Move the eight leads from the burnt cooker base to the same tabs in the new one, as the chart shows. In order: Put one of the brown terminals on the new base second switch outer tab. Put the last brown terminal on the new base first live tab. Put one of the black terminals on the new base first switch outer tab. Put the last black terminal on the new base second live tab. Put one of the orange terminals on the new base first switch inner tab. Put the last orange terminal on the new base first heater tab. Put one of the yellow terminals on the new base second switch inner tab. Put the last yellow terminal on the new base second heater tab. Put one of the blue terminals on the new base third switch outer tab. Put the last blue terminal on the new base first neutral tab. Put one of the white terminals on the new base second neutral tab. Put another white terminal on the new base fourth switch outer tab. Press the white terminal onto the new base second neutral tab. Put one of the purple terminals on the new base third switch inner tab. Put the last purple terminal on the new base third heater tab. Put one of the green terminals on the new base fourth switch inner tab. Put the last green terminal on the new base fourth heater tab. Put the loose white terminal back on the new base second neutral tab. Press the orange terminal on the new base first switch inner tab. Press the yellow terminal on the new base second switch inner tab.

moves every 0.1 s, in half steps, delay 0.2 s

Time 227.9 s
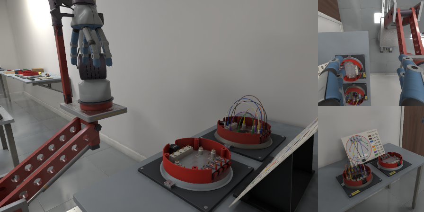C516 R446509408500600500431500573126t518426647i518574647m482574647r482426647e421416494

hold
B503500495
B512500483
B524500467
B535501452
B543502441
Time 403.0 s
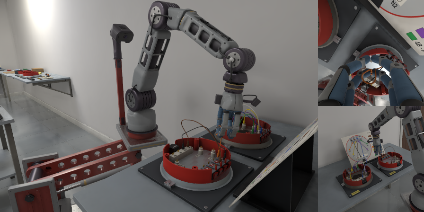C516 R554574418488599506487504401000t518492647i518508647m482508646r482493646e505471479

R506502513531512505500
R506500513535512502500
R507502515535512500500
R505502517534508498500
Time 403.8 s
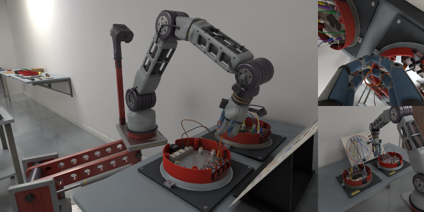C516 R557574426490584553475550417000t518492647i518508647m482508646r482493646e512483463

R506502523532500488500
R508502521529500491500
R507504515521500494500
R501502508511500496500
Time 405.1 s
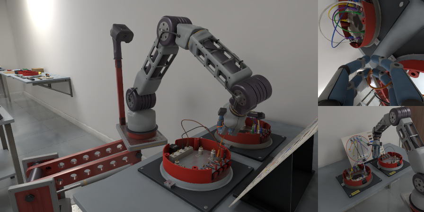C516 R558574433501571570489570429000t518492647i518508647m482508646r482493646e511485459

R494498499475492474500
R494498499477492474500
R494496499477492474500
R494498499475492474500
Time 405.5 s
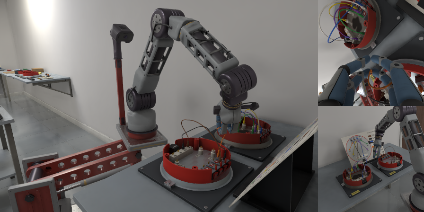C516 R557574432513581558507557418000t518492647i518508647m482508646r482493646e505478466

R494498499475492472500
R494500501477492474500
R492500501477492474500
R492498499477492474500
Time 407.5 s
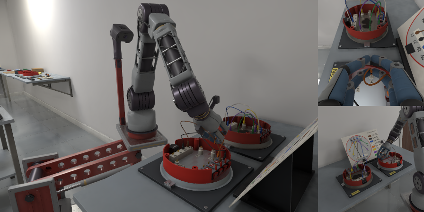C516 R549580425549573547568501427000t518492647i518508647m482508646r482493646e492475465

hold
R496508499500504498500
R491516495497506496500
R491518495
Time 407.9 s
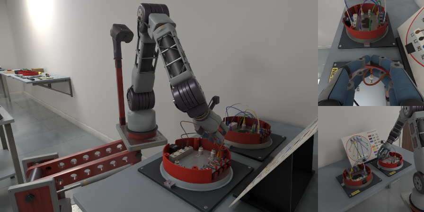C516 R549581425550573546567500426000t518492647i518508647m482508646r482493646e492474465

R496516499
R500512498
R500508498
R502506500
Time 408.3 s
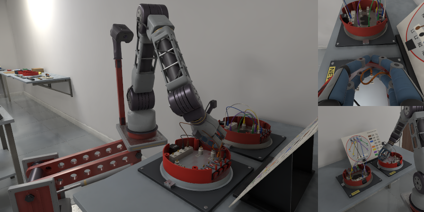C516 R548584425552573544566499425000t518492647i518508647m482508646r482493646e491475464

hold
R500504498
hold
R498502500
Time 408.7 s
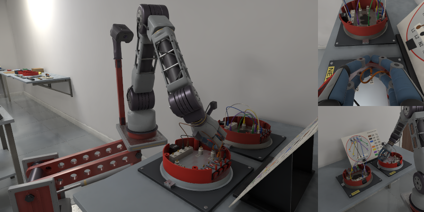C516 R548585425552573544566499425000t518492647i518508647m482508646r482493646e492476463

R497502505
hold
hold
R500502500502498502500
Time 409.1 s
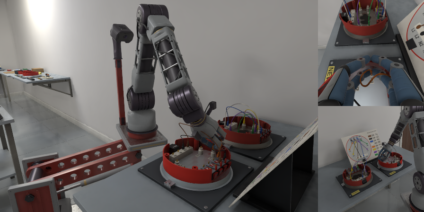C516 R547585425552573544566498425000t518492647i518508647m482508646r482494646e491475463

R500504500503496504500
R500510502
R500520502502498502500
R500526502
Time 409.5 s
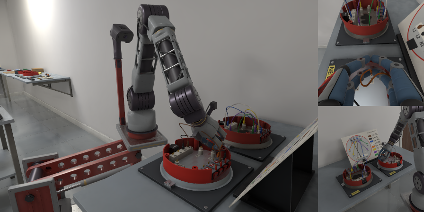C516 R548585425550574545567500426000t518492647i518508647m482508646r482493646e492476463

R501526504
R501522504
hold
hold
R501520504
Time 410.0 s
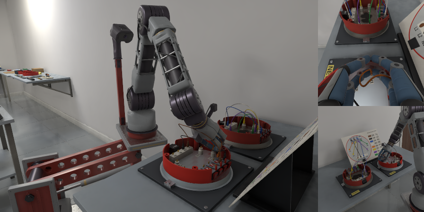C516 R548587425550574546568500426000t518492647i518508647m482508645r482493645e492477462

R498512502
R498504502
R498502502
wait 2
Rm500477486r500520488
Rm500511499r500484502
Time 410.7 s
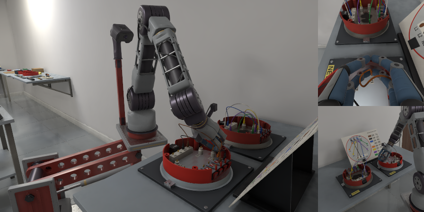C516 R548587425550574546568500426000t518492647i518508647m482508645r482494645e492477462

hold
Rm500511498r500483502
Rm500514500r500494501
Rm500515503r500504500
Rm500514505r500508500
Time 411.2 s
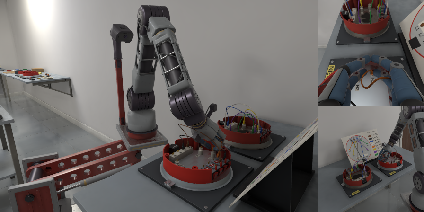C516 R547587425550573546568501426000t518492646i518508647m482512643r482479647e492477462

Rm500508505r500508500
Rm500504504
Rm500502504
Rm500502504
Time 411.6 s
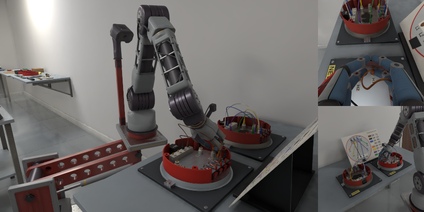C516 R547587425550573546567501426000t518492646i518508647m482514645r482486647e492476462

hold
R502500500m500503501
R500498498m500503499
R497494494m500505497
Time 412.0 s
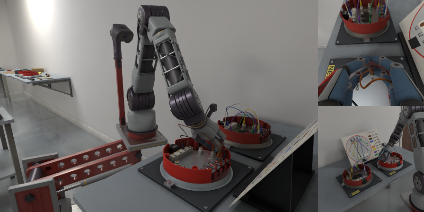C516 R547587425550574546567501426000t518492646i518508647m482513648r482488647e492477462

R495490493m500508497
R493488493m500509497
R493484493m500504499
R494480491m500499501
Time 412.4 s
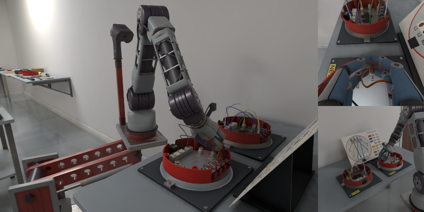C516 R546585424550573547568501426000t518492646i518508647m482517644r482488647e491476462

R495478493m500497503
R495478493
R490476490
R483472485
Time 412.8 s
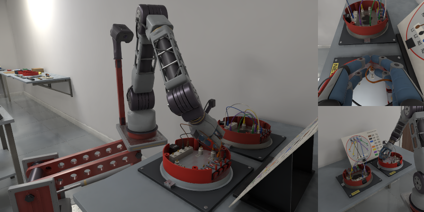C516 R545581422550573547568501426000t518492646i518508647m482515646r482488647e490475463

R474462476
R467452471
R461444464
R459440461
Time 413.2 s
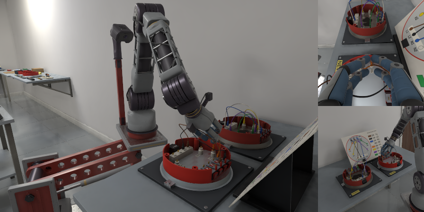C516 R540573417550573546568501427000t518492646i518508647m482515647r482487647e487474464

R461444464
R469454473
R483474485
hold
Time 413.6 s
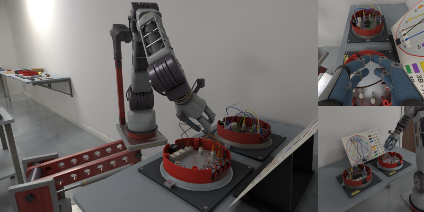C516 R531561410550574546568501426000t518492646i518508647m482515647r482487647e483473464

hold
R500502500
R500498500t500501500i500498500m500498500r500503500
R505480503498500502500t500505500i500495500m500495500r500506500
R509460507495500505500i500495500m500495500
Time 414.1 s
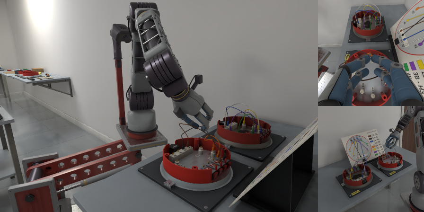C516 R531560409550573546568501427000t518492646i518508647m482515647r482488647e483473464

R525454518492500512500t500505500i500494500m500495500r500506500
R542458529487502519500t500506499i500493499m500495500r500507499
R558472541484502523500m500495500r500506499
R569486547480502528500m500494500r500506500
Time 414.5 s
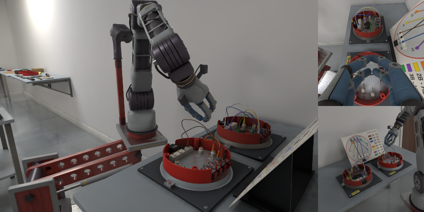C516 R536551413543580541567502426000t518494648i518507649m482509647r482494647e485469473

R576496550480502528500t500503498i500496497m500495499r500502499
R574496552480502528500t500501499i500497498m500498499r500501499
R574498552480502528500t500501498
R576498552479502528500i500497498
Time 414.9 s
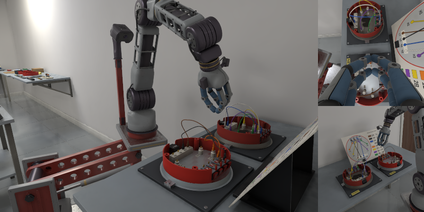C516 R551549423525593528566505425000t518495648i518507649m482508648r482495648e490465485

R576498552478502526500t500502498i500496497m500497498r500503498
R576498552480502526500t500505498i500493496m500494497r500505497
R576500550480502526500t500506498i500492497m500493497r500507497
R576502552478502526500t500505498
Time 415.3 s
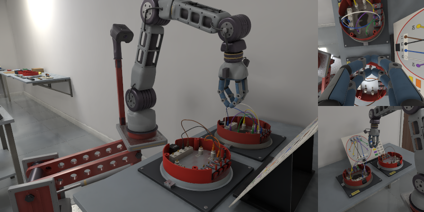C516 R567549435506599512563506423000t518494647i518507647m482508647r482495647e498465492

R574500552478502526500i500493497
R576500552478502526500t500504498m500494498r500506497
R576502552478502526500i500494497r500505497
R574504552478502526500t500504498
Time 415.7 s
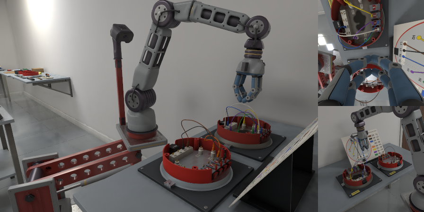C516 R583549446486599495561505421000t518494647i518506647m482507647r482495647e511468495

R574508550480502526500r500506497
R571516548478502526500
R567532545478502526500t500503498
R558546541478502526500r500506497
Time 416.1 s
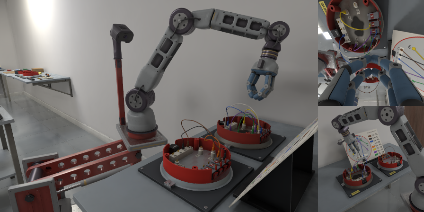C516 R598551456466592479559504419000t518495647i518507647m482507647r482495647e530478498

R544564529478502526500
R532574521478502524500m500495497
R519578513481502520500r500505497
R509574507484500515500r500505498
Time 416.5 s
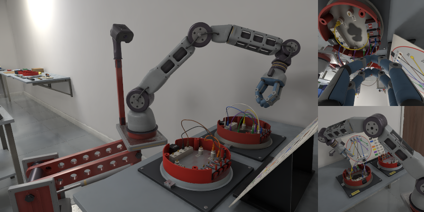C516 R608563463449579466557501418000t518494646i518506647m482507647r482495647e549493502

R502560502492500510500t500503498i500495497
R500544502497500505500m500496498
R500522500r500505498
hold
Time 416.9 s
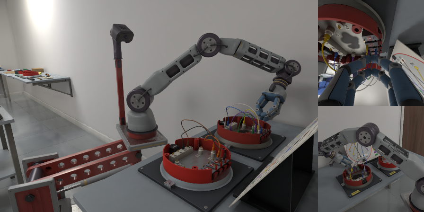C516 R609576464443572460557499418000t518494646i518506647m482507646r482495647e556501503

Rt500503499
hold
Rt500491501i500509501
Rm500495499r500505498
Rt500493500i500507500m500495498
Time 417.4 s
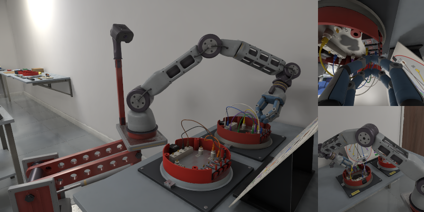C516 R609577464443572460557499418000t518493646i518507646m482507646r482495646e556501503

Ri500503500m500494498r500506498
hold
hold
Rt500501500
hold
Ri500499500
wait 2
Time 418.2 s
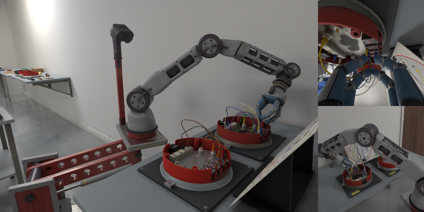C516 R609577464443572460557499418011t518487646i518513647m482507646r482495647e556501503

R494506503500496500500
R489514508500492500500
R485520509500490500500
R487522504500490500500
R488522500500488500500
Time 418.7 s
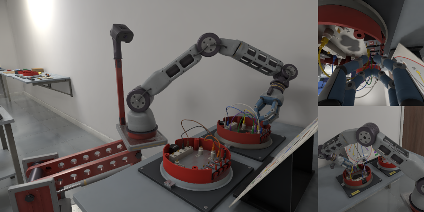C516 R607580465445572457561499421010t518487646i518513647m482507646r482495647e555499505

R489520496500488500500
R493516493500490500500
R495512493
R497506496500498498500
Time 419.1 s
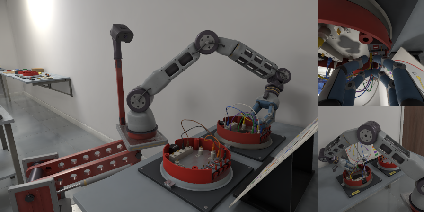C516 R605584464449572453567499426010t518487646i518513647m482507646r482495647e553497506

hold
Ri500503501r500506498
Ri500504501
R500502498i500505501
R498504498i500506502
R497504496i500507502m500493498
Ri500507502m500494498
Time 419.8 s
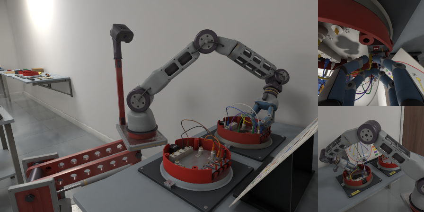C516 R604585464450572452568498427009t518487646i518512646m482507646r482496647e552496506

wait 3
R499506496i500507501
hold
hold
Rt500505501i500497502
Ri500492501
Rt500505500
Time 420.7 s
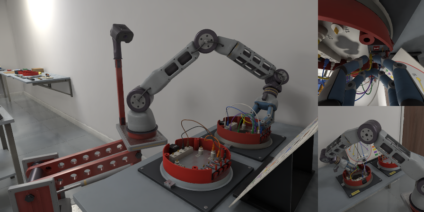C516 R604585464450572452568498427009t518487646i518512646m482507647r482496647e552496506

Rt500504499i500491500
Rt500506498i500491498
Rt501509496i500491496r500506497
Rt501511495i500494496
Rt501513494i500499497
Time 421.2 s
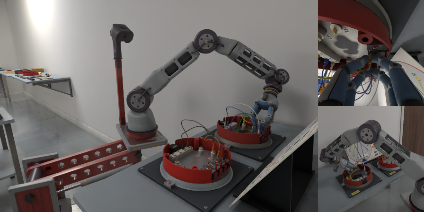C516 R604584463450572452568498427002t518490648i518507648m482507647r482495647e552496505

Rt500514493i500500497
Rt499514493
Rt499514493i500497497
Rt499513494i500495498
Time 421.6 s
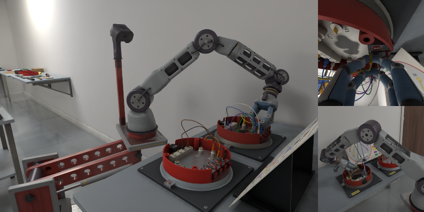C516 R604585464450572452568499427002t519492646i518510646m482507647r482496646e552496505

R502502498t500498501i500501501m500498500r500501500
Rm500495500r500504500
hold
Ri500501500m500493499
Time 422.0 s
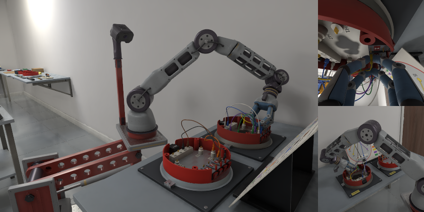C516 R604585464450572452568499427004t518491647i518511646m482508648r482495647e552496505

Rt500516492i500480490m500477487r500521487
Rt500531480i500460472m500458466r500541467
Rt500541466i500449451m500447442r500552443
Rt500540467m500448443r500552444
Rt500539468i500451452m500448444r500551445
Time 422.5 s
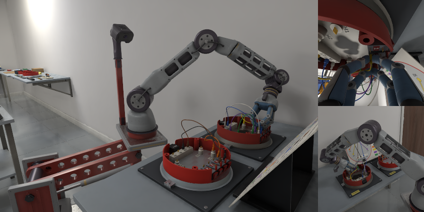C516 R604585463450572452568499427000t518493646i518508645m482505647r482496647e552496505

Ri500451453m500448445
hold
hold
Rm500469478r500531478
Rm500503500r500496500
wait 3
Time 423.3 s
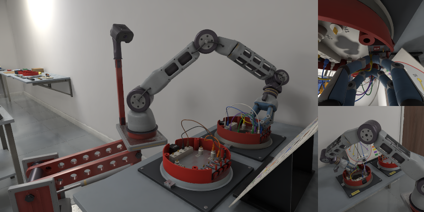C516 R604585463450572452568499427000t518493645i518508645m482506647r482495646e553496505

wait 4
R502498500
R502496502
R502494502
R502490502
R502488502
R502486502
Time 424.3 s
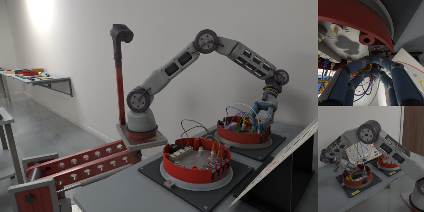C516 R604585464449572452568499427000t518494645i518508645m482508647r482493646e552496505

R502482502
R502480502
R502480502
R500488500
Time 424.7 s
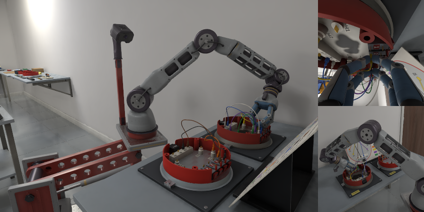C516 R604583464449572452568499427000t518494645i518508645m482509647r482493646e552495506

hold
R500498498
R500500500
hold
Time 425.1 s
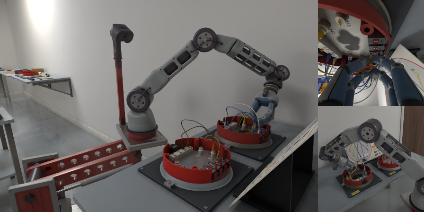C516 R604580464450572452568498427000t518494645i518508645m482508647r482493646e551494506

hold
hold
R500480500502500498500
R500458498505500495500
R498444498512500488500
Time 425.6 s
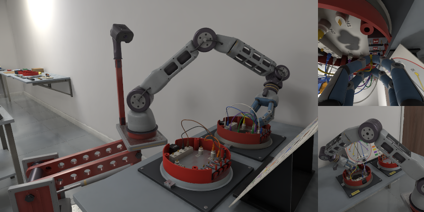C516 R604579464450572452568498427000t518494645i518508645m482508647r482493646e550493506

R496444503519500480500
R495446505522500476500
R495452509524500475500
R495456515526500475500
